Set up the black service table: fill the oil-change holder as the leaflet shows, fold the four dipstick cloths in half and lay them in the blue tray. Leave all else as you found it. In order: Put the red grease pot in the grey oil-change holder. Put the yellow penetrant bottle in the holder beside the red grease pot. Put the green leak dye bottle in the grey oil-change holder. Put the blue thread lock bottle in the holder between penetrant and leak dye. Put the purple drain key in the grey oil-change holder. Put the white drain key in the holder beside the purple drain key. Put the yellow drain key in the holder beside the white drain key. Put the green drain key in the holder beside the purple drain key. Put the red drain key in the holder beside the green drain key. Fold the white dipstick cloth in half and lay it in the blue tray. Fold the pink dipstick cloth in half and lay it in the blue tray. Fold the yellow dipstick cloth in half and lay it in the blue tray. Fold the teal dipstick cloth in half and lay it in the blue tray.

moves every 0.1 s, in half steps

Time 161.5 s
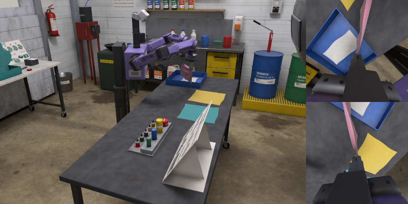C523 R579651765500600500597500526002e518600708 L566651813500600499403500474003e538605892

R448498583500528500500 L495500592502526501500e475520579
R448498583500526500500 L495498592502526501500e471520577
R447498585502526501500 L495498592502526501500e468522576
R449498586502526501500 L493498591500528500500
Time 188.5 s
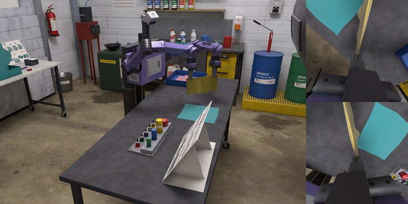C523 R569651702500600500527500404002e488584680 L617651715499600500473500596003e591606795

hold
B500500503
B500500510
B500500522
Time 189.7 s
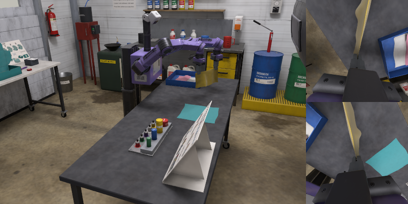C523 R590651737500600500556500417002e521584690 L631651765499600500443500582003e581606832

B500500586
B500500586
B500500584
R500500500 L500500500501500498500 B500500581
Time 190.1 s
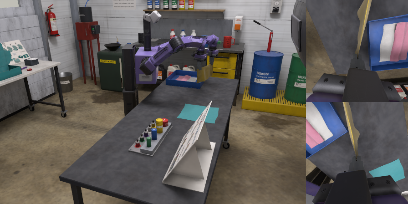C523 R598651769500600500576500435002e542584704 L630651808499600500423500564003e566606856

B501500576
B501500570
R499500497 L499500497 B500500562
B500500554
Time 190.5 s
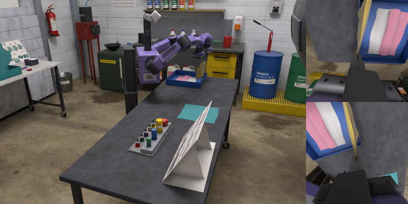C523 R598651793500600500587500451002e557584719 L622651837500600500412500548002e549606872

B500500544
B500500533
R502500496 L502500496 B500500522
hold
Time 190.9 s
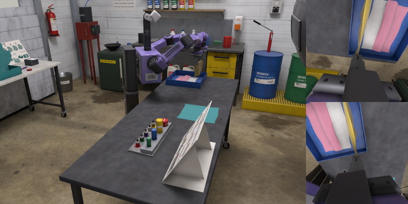C523 R597651803500600500591500459002e562584727 L617651848500600500409500541002e540606879

L503500495
R500500496 L502500496
hold
hold
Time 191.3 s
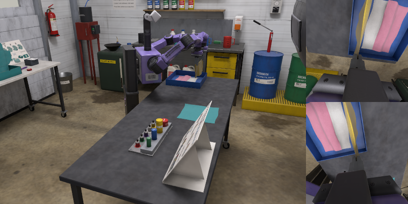C523 R597651802500600500591500459002e563584727 L617651848500600500409500541002e540606879

hold
hold
hold
hold
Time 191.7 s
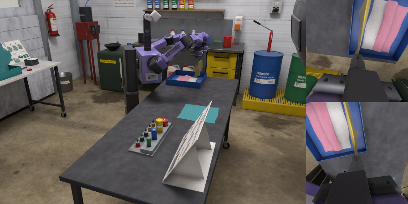C523 R597651803500600500591500459002e563584727 L617651848500600500409500541002e540606879

hold
R504504502 L502504501
R507512504498498499500 L504512505
R517524507499496497500 L512524508498498499500
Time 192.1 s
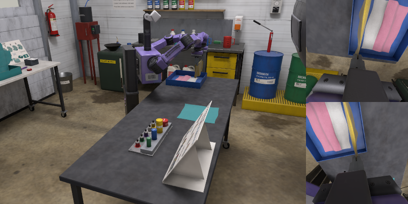C523 R597651803500600500591500459002e563584727 L617651848500600500409500541002e540606879

R523534508 L517536511499496497500
R525542508498496495500 L519544512497494496500
R521546507 L516546508
R517544502498496495500 L513542505498498495500
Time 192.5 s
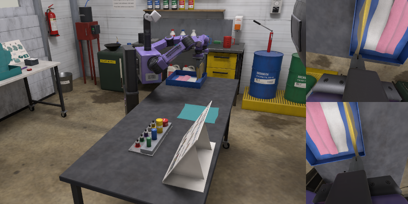C523 R601658804502600499592498461002e565587730 L620659850501600499408502538002e541609879

R513538500 L510538503
R507530499 L507530499
R504520500 L504520500
hold
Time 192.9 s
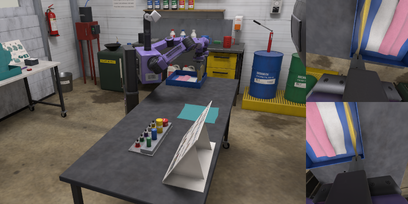C523 R602663804503600499592497462002e566589731 L621663850503600499408503538002e541612880

L500504500500498500500
hold
hold
R501500498
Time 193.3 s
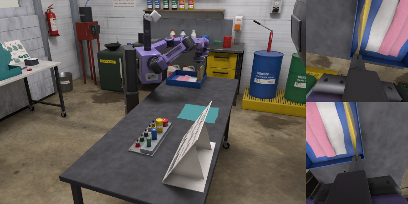C523 R603664804503600499592497462002e566589731 L621664850503600499407503538002e541612880

hold
L500500500
R500500500
hold
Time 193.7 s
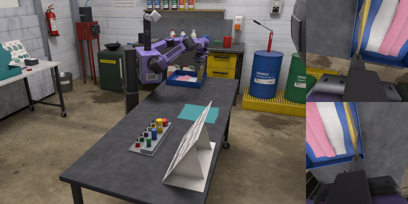C523 R603664804503600499592497462002e566589731 L622664850503600499407503538002e541612880

hold
hold
hold
hold
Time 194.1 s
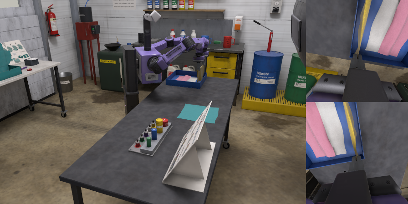C523 R603664804503600499592497462002e566589731 L622664850503600499407503538002e541612880

hold
hold
hold
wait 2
Re506508497
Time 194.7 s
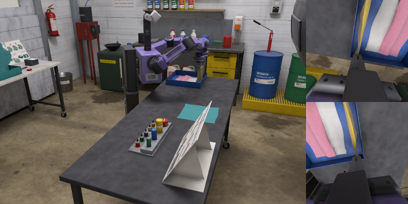C523 R603664804503600499592497462002e566589731 L622664850503600499407503538002e541612880

Re518526487
Re530548477
Re539564473
Re539574473
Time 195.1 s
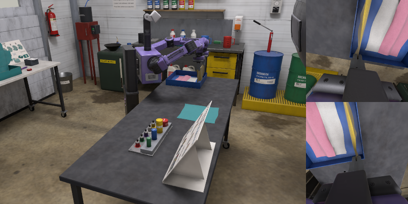C523 R603664804503600499593497462002e570595728 L622664850503600499407503538002e541612880

R500500500e536576478
R500502500e531574484
R498506499498500499500e520550492 L499506502499500497500
R498514499497500496500e510526498 L497512501
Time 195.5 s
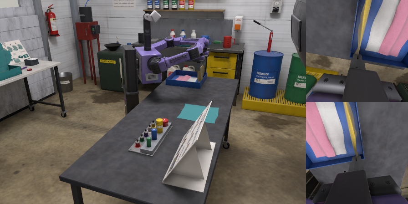C523 R603664804503600499592497462002e575606725 L622664850504600498407504538002e541612880

R493528501497500494500 L492528503497500494500
R488538505496500491500 L489538503496500491500e480522539
R480544508495500488500 L483544507496500487500
R477542510494500486500 L478542509494500486500
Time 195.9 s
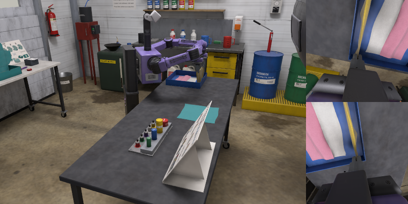C523 R601670805508600496592491462002e576608725 L620670851509600497408509538002e539615885

R469540511493500483500 L471538512493500483500
R467536512492500480500 L466536514491500482500
R464536513492500480500 L463534515492500480500
R463534515492500480500 L463536515492500480500
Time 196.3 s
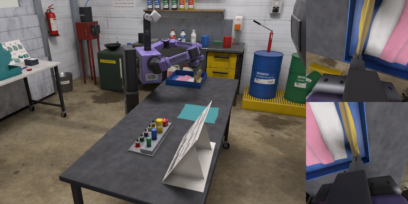C523 R596676807519598492590480463002e576607729 L615676853519598492409521537002e531617896

R463534515492500480500e496496534 L463536515492500480500
R463534515492500480500 L463536515492500480500
R463536515492500480500 L463534515492500480500
R463534515492500480500 L463532515492500480500
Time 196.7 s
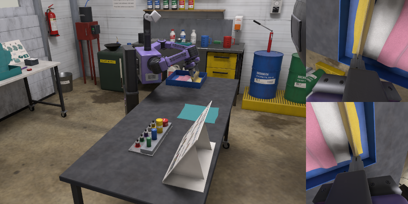C523 R590682809530595488587468464002e575606735 L609682855530595488412532536002e522621904

R463532515492500480500 L463532515490500479500
R464528513490500479500 L463530515490500479500e433534542
R463524515490500479500 L463526515490502479500
R463522515491500478500 L463522515490502479500
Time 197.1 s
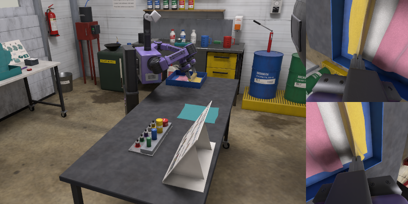C523 R585686811539591483584458465002e572604743 L604686858539591484416542534002e512626911

R463520515491500478500 L463518515491500478500
R464520513490500479500e476496560 L466518514490500479500
R467518512492500480500e478502556 L467518512492500480500
R469518511493500483500e484512548 L469518511493500483500
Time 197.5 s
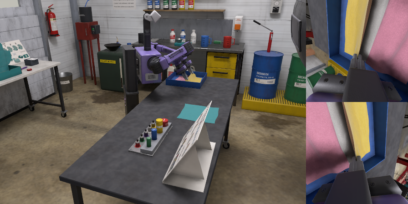C523 R578690814551584479577445468002e568603753 L597690860551584479423555532003e501629916

R472518510494500486500e484512544 L472518510494500486500
R478516509495500488500 L478516509495500488500
R483512507496500491500 L483512507496500491500
R488508505 L488508505497500492500
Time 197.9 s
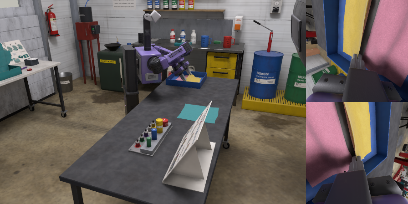C523 R575692816556579476573439470002e566604760 L594692862556580477426561530003e493631918

hold
hold
hold
R500500500501500498522 L500500500500500500522
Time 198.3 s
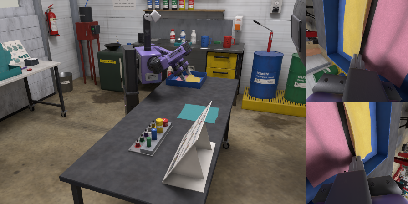C523 R574693816556579476573439470005e565604761 L593692862557579476427562530003e492632918

hold
L500500500
hold
hold
R498496499 L500498500501500503500
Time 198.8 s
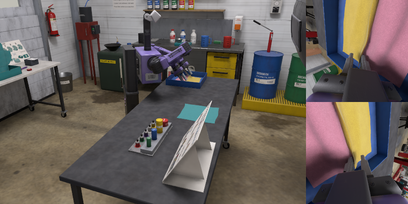C523 R574693816557579477573438470024e565604761 L593692862557579476427562530025e492632918

R497492501501498503500 L497494501502500505500
R495482502503498508500 L495484502504500509500
R492470503506498514503 L490472502506500514503
R490462502509500518500 L490462502508500520500
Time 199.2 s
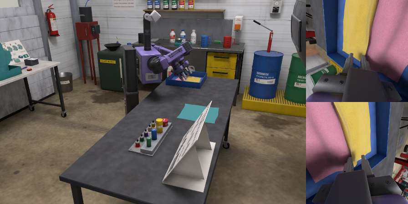C523 R573690816555581478575441470027e566603759 L592691862554581478425558531025e492631918

R490458502509500522505e519492454 L492456503509500522508
R492456503509500525500 L495454502511500526500
R496454503512500529505 L496454503512500529505
R497452501513500532500 L497454501513500532500
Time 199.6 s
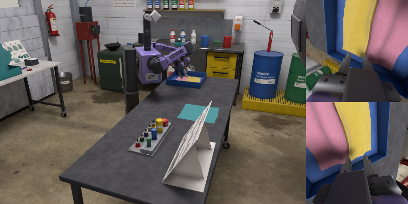C523 R572682817541590484583456466037e569602752 L591683863540590483417544534038e497627917

R500452500513500532505 L498452499512500533505
R498452499512500533500e521508443 L499450497514500534500
R500452500512500533504e519512447 L500450500514500534504
R500454500513500532500e517512450 L500454500513500532500
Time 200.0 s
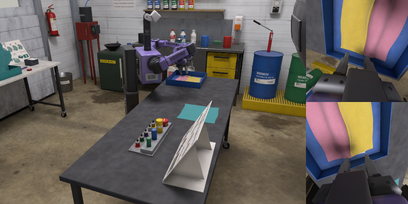C523 R572674817524597490589474464046e572602742 L591675863523597490410525537047e506621913

R500458500512500529500e513510457 L500458500512500529500
R500468500510500523500 L501466498510500523500
R498476499507500517500 L500474500507500517500
R500486500503500511500 L500484500
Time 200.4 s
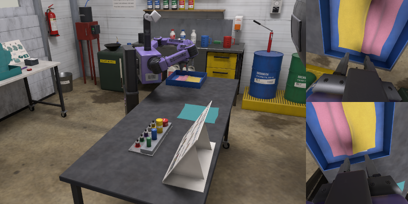C523 R572670817512599496592487463046e574604736 L591670863511599495408512538047e513615909

R500492500 L499492502502500505500
hold
L500500500
hold
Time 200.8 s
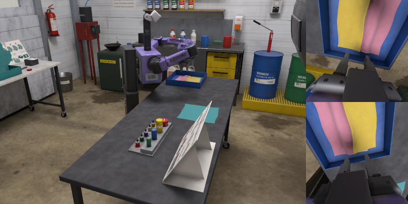C523 R572669817510599496592489463046e574604736 L591669863509600496408510538047e514614908

hold
B500500499
B500500494
B500500484
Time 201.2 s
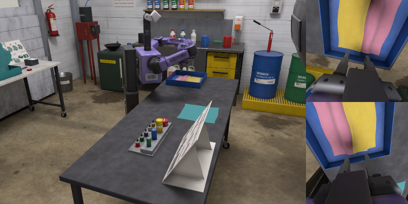C523 R572669816510599496592489462046e574604735 L591669862509600496408510538047e515614908

B500500472
R502500496 B500500460
L502500496 B500500450
L502500496 B500500441
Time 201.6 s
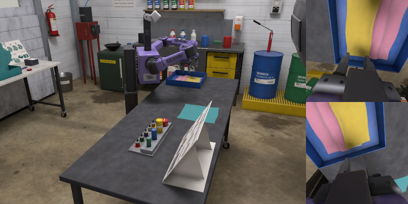C523 R575669804509599495587489451046e568604726 L600669848508600495413510549047e527614903

R499500497 B500500433
B500500427
L499498497 B500500421
L499498497 B500500417
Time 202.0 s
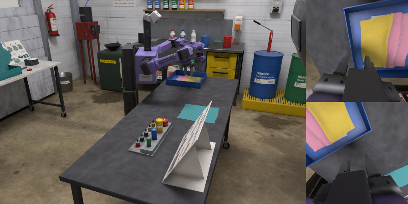C523 R578669783508599493575489434046e555604708 L611669820507600493425510566047e550614891

L499498497500502500500 B500500414
B500500414
B500500415
B500500418
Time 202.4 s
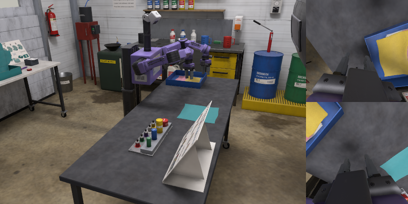C523 R575669759506599491557489418046e535604691 L616669787505600492444510582047e574614869

B500500422
B500500427
L499500502 B500500434
B500500443
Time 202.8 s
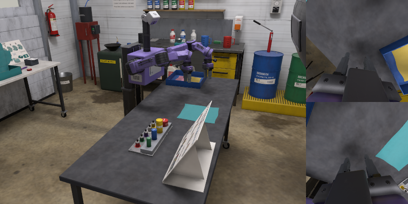C523 R569669741505599490541489410046e515604681 L615669761503600491459509591047e590614847

B500500452
L501500503 B500500462
L501500503 B500500473
L501500503 B500500485
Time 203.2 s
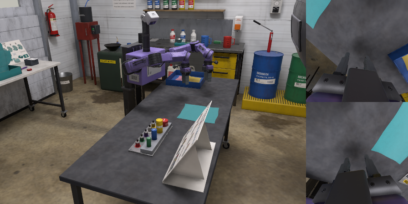C523 R564669730503599490530489405046e503604677 L611669745502600491471509595047e597614834

R501500503 L502500505500498500500
hold
hold
hold
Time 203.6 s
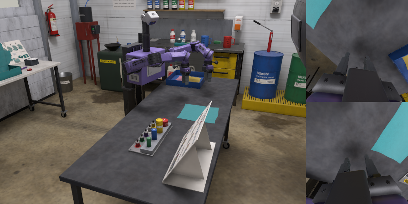C523 R563669731503599490530489405046e503604677 L611669745502600491470509595047e597614833

hold
R500504487502498501500 L497502492500496500500
R500508470502494501503 L495506484500492500503
R501514437504484502500 L491514466501484498500
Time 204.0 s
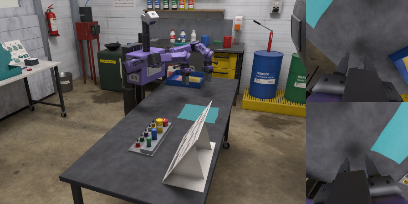C523 R564669729503599490531490405047e502604676 L611669745502600491468510594047e597614832

R501520408504476502504e460540443 L486520448503476499505
R503524386504470502500e452550437 L482524434503470499500
R503526377504468502500e447558437 L478526430504468502500
R505528378502466501500 L476526429504466502500
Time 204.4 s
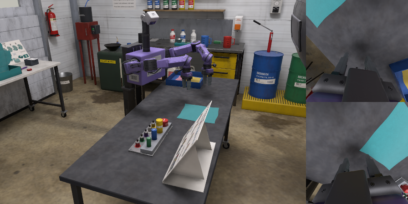C523 R564673713503600493545492411051e495611667 L609673735504600493455508589052e598612823

R506526379502466501500 L475526431504466502500
R508528380502466501500 L476526429502466501500
R508526380502468501503 L474526428502468501503e491506421
R510528381504466502500 L473526425501468503500e487506421
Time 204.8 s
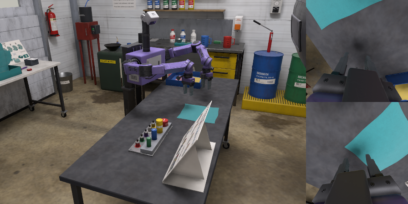C523 R565677694504600496561494421053e487619660 L605677724504600496439506579052e597611809

R512526382501466503500 L472526427501468503504e483508419
R512528385501466503500 L471526426501466503500e479506419
R512526385501468503503 L469526425501466503500e475510417
R513526387501468503500 L468526423501466503500e470512415
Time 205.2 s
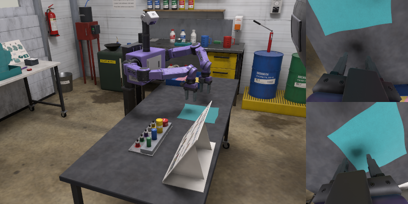C523 R567682672503600498576497435057e484625657 L600682710503600498424504564056e594613796

R513526387501466503500 L468528423501466503503e466516414
R515528388501466503500 L469526421501468503500e461520414
R516528391501466503500 L468526423501468503500e457524414
R517528398501470503500 L469528425501470503500e454530420
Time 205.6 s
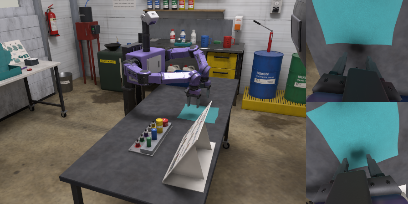C523 R570686654501600499587499451057e485630657 L594686698501600499413501549059e588616782

R516530409502472501503 L471530431501472503500
R513532423500476500500 L476534442502476501500
R510538442500480500500 L481538454500482500500
R509542462 L487542468500488500500
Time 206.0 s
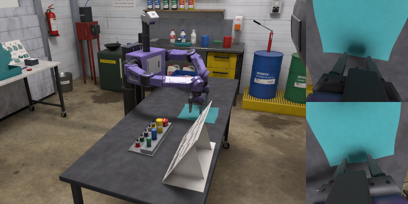C523 R571692642500600501593500463060e489634660 L590692688500600501407500537059e580621771

R507544479500492500500 L491544482497492501500
R503544490e510528507 L496544491
R502540496498498499500e504526505 L499540497
R500532500e499520502 L498532499500500500500
